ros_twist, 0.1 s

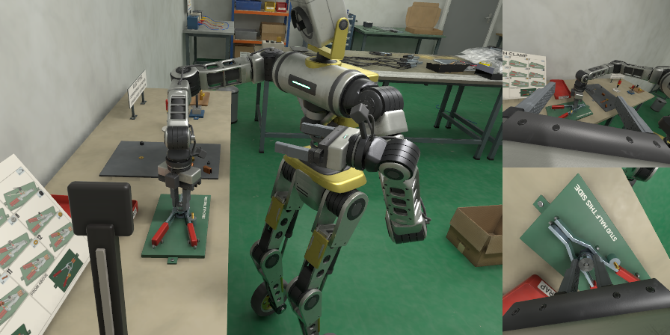R 469 -53 46, 0 -1 -100, -53 85 0, 26. L 332 241 346, 41 -91 -7, -91 -41 2, 110. Base. Camera 802 756 648, -51 -72 -48, -83 55 6

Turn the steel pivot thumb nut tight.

right_twist: {linear: {x: -0.001, y: 0.006, z: -0.005}, angular: {x: 0.00, y: 0.00, z: -2.12}}
right_gripper: {position: 0.000}
left_twist: {linear: {x: 0.000, y: 0.000, z: 0.000}, angular: {x: 0.00, y: 0.00, z: 0.00}}
left_gripper: {position: 0.110}
cmd_vel: {linear: {x: 0.000, y: 0.000}, angular: {z: 0.00}}
